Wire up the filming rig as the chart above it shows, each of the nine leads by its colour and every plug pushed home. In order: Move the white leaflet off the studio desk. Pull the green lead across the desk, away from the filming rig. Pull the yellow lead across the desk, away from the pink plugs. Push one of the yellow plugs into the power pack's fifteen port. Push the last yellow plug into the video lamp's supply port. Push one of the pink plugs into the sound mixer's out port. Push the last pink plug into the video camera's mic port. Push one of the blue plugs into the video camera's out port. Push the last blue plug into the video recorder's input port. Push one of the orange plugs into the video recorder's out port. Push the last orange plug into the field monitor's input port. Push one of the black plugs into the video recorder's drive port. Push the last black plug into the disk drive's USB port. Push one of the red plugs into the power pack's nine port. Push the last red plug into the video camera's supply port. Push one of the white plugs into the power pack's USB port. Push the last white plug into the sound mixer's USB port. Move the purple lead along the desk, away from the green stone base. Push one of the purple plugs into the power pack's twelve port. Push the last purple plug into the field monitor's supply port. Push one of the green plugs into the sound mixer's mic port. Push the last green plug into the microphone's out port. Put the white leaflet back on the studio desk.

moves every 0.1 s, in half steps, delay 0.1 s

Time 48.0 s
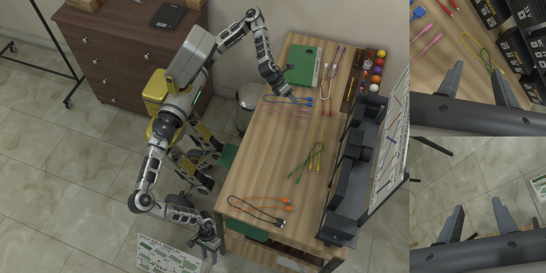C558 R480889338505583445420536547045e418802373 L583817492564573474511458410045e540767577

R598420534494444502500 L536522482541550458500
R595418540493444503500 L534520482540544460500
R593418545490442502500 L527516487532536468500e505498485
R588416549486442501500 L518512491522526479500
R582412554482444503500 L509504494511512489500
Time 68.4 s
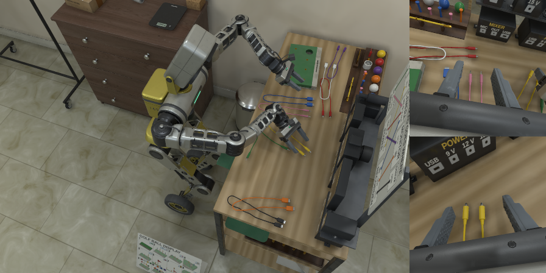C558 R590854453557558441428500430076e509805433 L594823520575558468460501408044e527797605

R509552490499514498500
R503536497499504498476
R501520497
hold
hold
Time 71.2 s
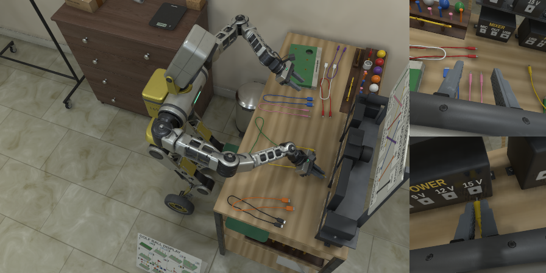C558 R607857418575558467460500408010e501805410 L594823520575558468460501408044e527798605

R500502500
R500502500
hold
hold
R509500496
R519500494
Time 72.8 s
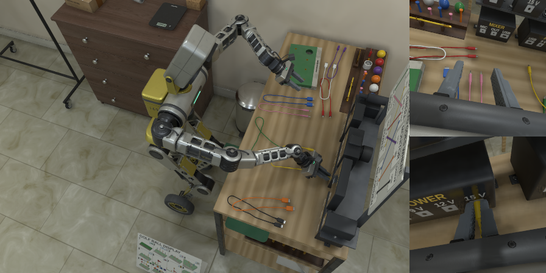C558 R613857415575558467460500408010e504807417 L594822520575557468460501408044e527798605

hold
R502500499
R498500501
hold
R499500503
hold
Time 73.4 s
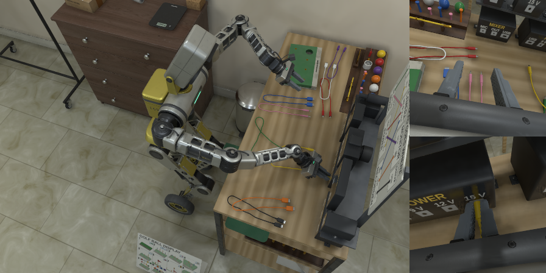C558 R613857415575557467460500408010e504807416 L594823520575558468460501408044e527798605

hold
R499500503500500500510 L501510476500500500530
L503522447
R500500500 L504534419
R499496496 L505542399
R485486506 L505546388e567520402
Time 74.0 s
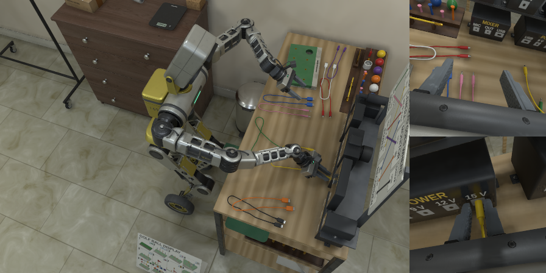C558 R613857416575557467460500408020e504807416 L595827509575558468460501408074e535799597

R466472511500500500525e484468461 L504546386e559520399
R451464507 L502544387e547522395
R439462498 L503546389
R422460483 L504544391
R407456472 L504542395
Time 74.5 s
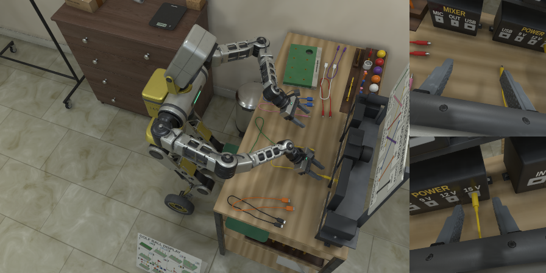C558 R603850417576557467460500408045e498800404 L596840478575558468461501408074e549806568

R398456465 L503532415
R396456466 L501522444
R397454468 L502512471
R397454468
R398456465
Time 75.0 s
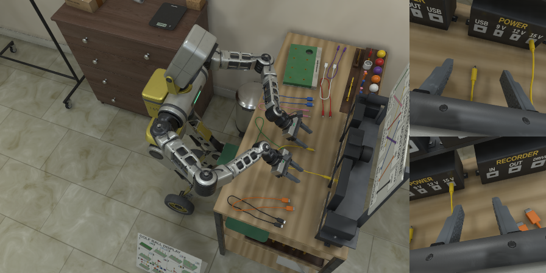C558 R575838409576557468460500408045e478791384 L597848459575558468461501408074e551811548

R398456465
R399456467
R406458470
R426468476e419490487
R448478482e439494492
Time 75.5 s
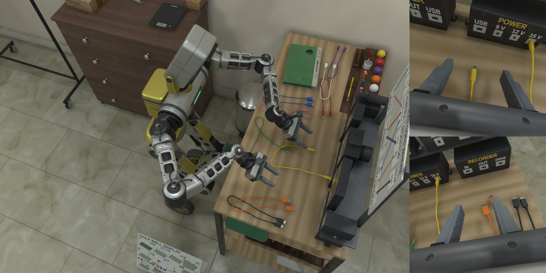C558 R548825400576557468460500408045e450787373 L597848459575558468460500408074e551811548

R475488491
R492496497
hold
hold
L513526495500498500460
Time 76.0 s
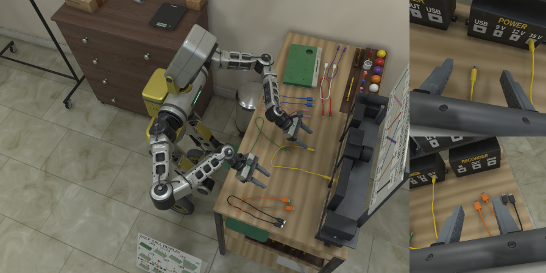C558 R541822398575557468460500408045e442787372 L597848459575558468460500408074e551811548

L526552490500494500460
L525566488500494500460
L520562492499496498485
L511552496
L504536499
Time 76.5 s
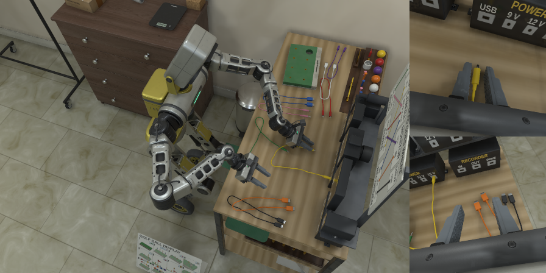C558 R541822397575557467460500408045e442787372 L603862456577557471464501407021e550817543

L502518499
hold
hold
L500502500501500502479
hold
hold
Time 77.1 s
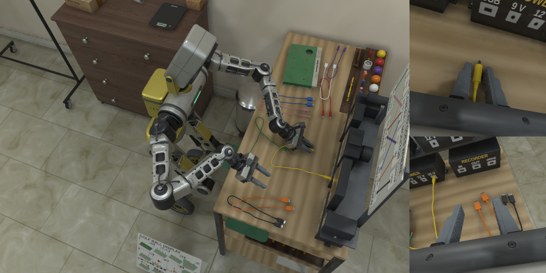C558 R541822398575557467460500408045e442787372 L603865456577557470464500407016e549819542

hold
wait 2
L493474505
L489444511
L505420517
L528414528500502500500
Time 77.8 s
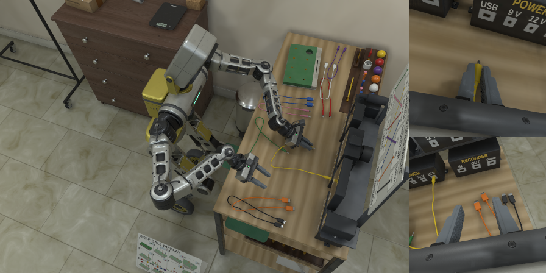C558 R541822397575557467460500408045e442787372 L602859457576558471464500407010e550817544

L549408541500504500500
L562404547
L566402547500504500500
L563410544
L556440527499502498500
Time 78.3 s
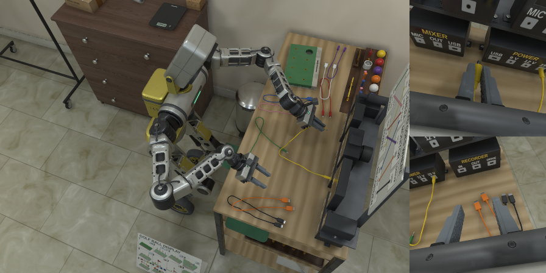C558 R541822397575557467460500408045e442787372 L615834468575558469461500408010e552803554

L550474508
L546498492
L540508486
L522508489
L507504495
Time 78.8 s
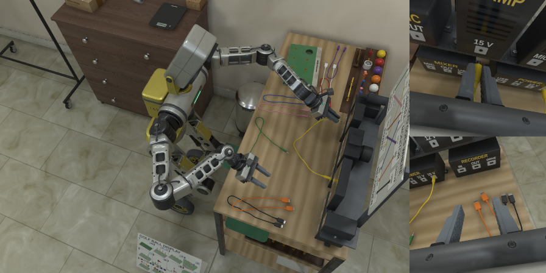C558 R541822397575557467460500408045e442787372 L628827470575557468461500408010e553800551

hold
hold
L509500496
L517500493
L518500491
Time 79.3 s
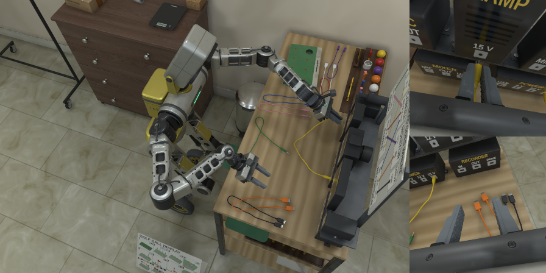C558 R541822397575557467460500408045e442787372 L631827469576557468461500408010e553800550

L516500491
L515500494
L513500495
L517500493
L519500493
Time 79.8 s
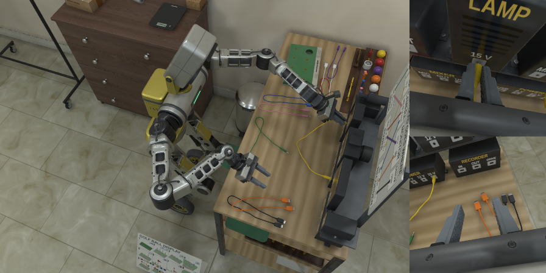C558 R541822398575557467460500408045e442787372 L634827467575558468461500408010e553800545

hold
hold
hold
L503500501
L499500503
L496500501
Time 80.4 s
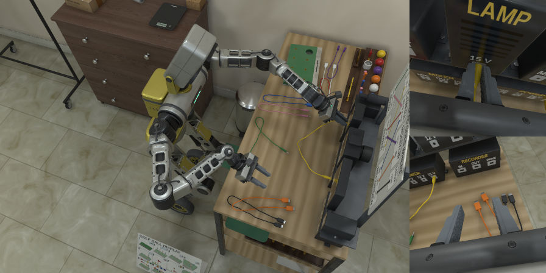C558 R541822397575557467460500408045e442787372 L635827467575558468461501408010e553800544

hold
hold
L500500500
L500500500500500500500
hold
hold
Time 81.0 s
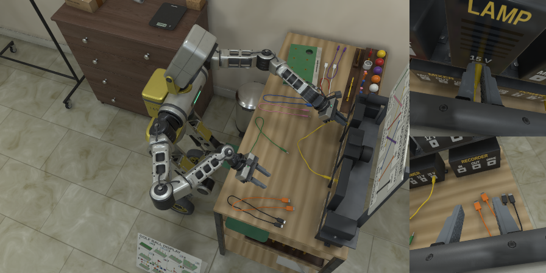C558 R541822397575557467460500408045e442787372 L635827467576557468461500408010e553800544

L498500501500500500510
hold
L499500503
hold
hold
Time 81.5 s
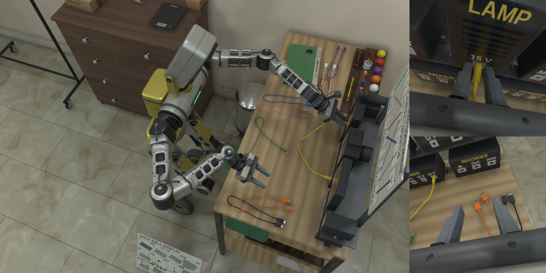C558 R541822397575557467460500408045e442787372 L635827467576557468461500408020e553800544

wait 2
L487488505
L470474512501500502540
L456462520500500500540
L447460523500498500540
L439476537500494500518
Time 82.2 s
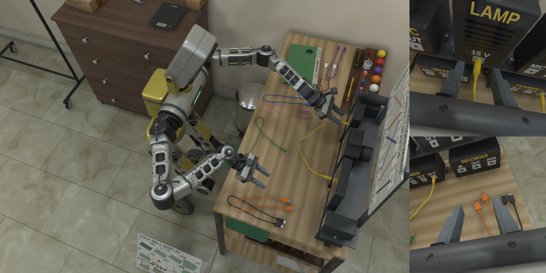C558 R541822397575557467460500408045e442787372 L630824469575557468461500408041e553798550

L436502551500492500500
L440534567501490502500
L448560575501490502500
L451574578500490500500
L450576580500490500500
